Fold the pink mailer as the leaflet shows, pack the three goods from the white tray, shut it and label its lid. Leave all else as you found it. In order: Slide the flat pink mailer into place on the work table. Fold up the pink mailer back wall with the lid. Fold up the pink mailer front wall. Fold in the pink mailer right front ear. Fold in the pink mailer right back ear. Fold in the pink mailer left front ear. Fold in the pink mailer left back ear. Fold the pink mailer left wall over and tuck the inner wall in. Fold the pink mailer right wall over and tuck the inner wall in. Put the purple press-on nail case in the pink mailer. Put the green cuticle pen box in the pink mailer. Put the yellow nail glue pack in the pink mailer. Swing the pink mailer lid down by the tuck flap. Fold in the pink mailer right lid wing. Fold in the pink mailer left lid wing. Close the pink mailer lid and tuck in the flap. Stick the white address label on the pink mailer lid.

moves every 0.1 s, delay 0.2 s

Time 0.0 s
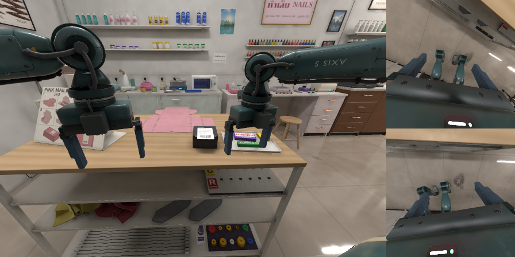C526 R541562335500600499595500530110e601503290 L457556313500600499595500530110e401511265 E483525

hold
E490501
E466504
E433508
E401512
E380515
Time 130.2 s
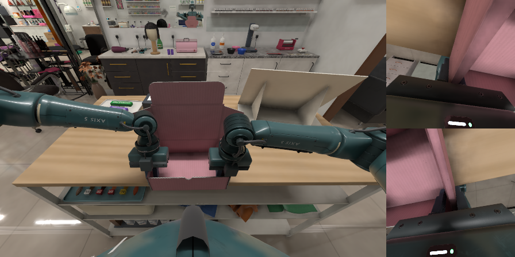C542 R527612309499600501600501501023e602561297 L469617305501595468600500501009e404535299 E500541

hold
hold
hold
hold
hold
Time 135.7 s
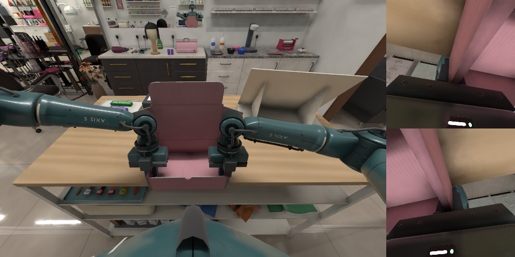C542 R528616308501597475600499502010e599564298 L468617305500594467600500502009e404535299 E500541

R497509500
R497514501
R497518501
R497517500
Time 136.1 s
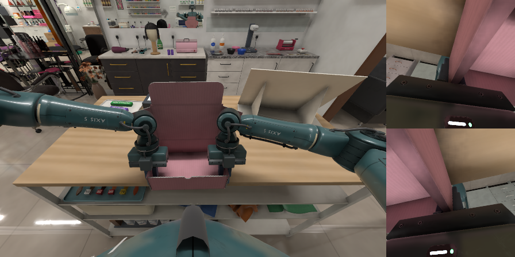C541 R528616307501594465600499502010e597565299 L468617306500594467600500502009e404535299 E500541

R497517499
hold
hold
hold
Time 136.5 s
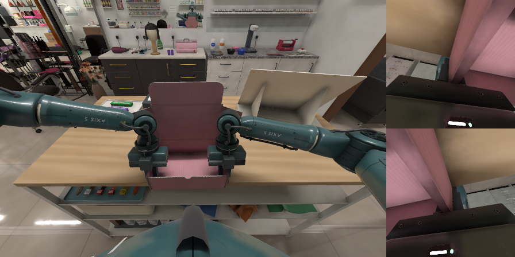C541 R528617308501595469600499502010e597565299 L468617306500594467600500502009e404536300 E500541

R499509497493501500526 L500503498495501500527
R500503497 L499502500
R501502497493501498500 L498502501496501502500
R503504498494501495500 L496503501497500505500
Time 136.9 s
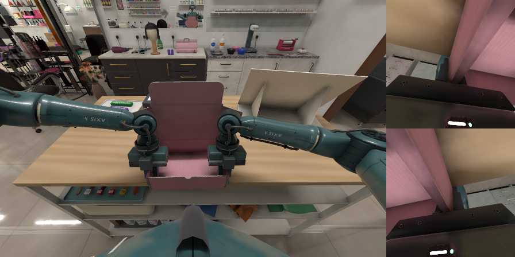C541 R528617308501595468600500502017e598565299 L468616305501594466600500502017e404535299 E500541

R505508499495501491500 L494502501497500509500
R507510499496500488500e487493509 L493502500497500511500
R506513499496500491500e489491508 L495503501497500508500
R504515499495500494500e492496505 L497503501497500505500
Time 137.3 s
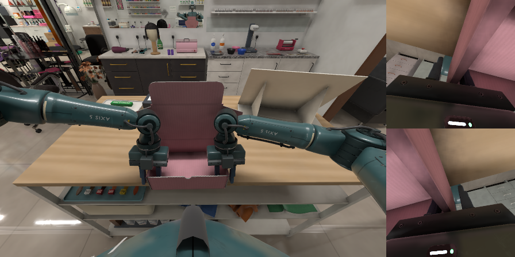C541 R529616308508594467600491500036e596564300 L467616306492594466600509502036e406534301 E500541

R503516498 L498504501
R503515498 L499506501
R503509498 L499509501
R503502498 L499512501
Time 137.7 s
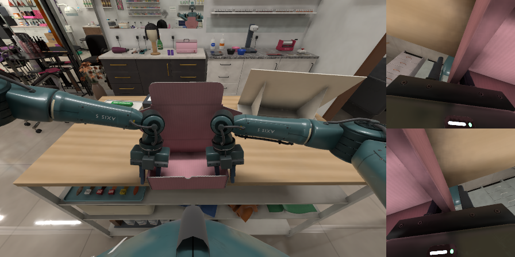C541 R530617308513594468599486500036e594560303 L466616306486593465599515502036e410534303 E500541

R503500498 L499514500
R501500499 L499516500
R501499500 L498517500
R501498500
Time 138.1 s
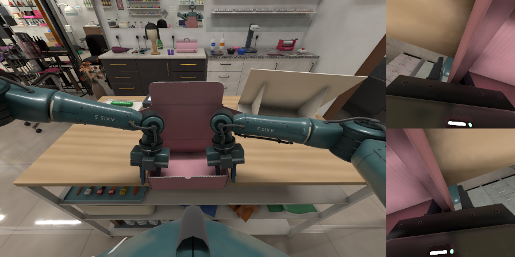C541 R531616308514593466599485500036e594560303 L466617306487593467599515502036e409534302 E500541

hold
hold
hold
hold
hold
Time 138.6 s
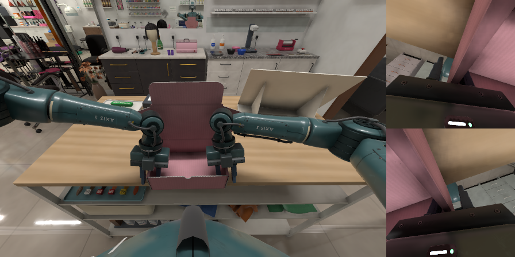C541 R531615307515592463599484501036e593560303 L466617306487594467599514502035e409534302 E500541

R500502504
hold
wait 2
R497500502499500505500 L501504499495500497500
R494499502500500509500 L504492499496500493503
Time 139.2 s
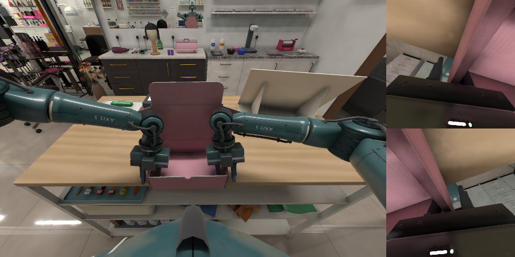C541 R531615308515592463599484501036e593560303 L466617306487594467599514502035e409534302 E500541

R495497502504499508500 L504484500500500493500
R497496502509499504500 L503478501507500495500
R499495503514500503500 L503473502512501496500e488479488
R498495504516500503500 L502469504515501497500e489475486
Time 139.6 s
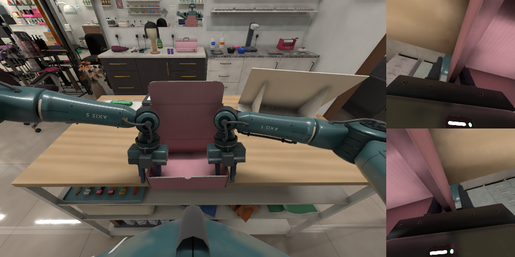C542 R529614307507593465600493501036e596560300 L467613305495594468600506502038e405533299 E500541

R499495505516500503500 L500463502517500498500e486474482
R499496505516499502500 L495459500516500499500e483475478
R499497505517499501500 L479462500511500499500
R499497505517500501497 L464472500505500500500
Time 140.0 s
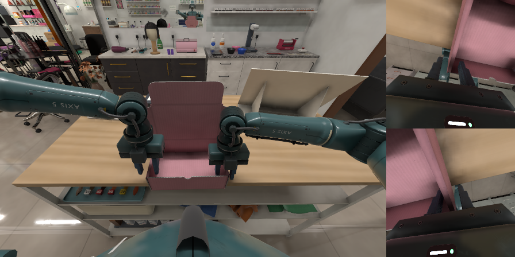C542 R528612309502599487600498501036e600557299 L468600307499599490600501502038e399523292 E500541

R499497506517500501497 L461481499
R500498506517500501500 L466486499500500500507
R500498506517500501500 L470491499
R500498506517500500500 L470496497500500501514
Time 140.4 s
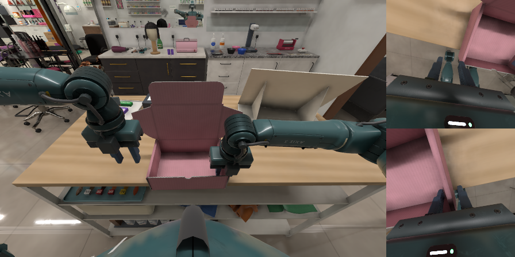C542 R528610311501599514600499501033e603556297 L455586307500600501600500502038e387520278 E500541

R500498505517500500500 L465497496e481512471
R499498505516500500497 L459496496500501501507e480514465
R500497505516500500500 L456495495
R500497505517500500500 L455495495499500500508
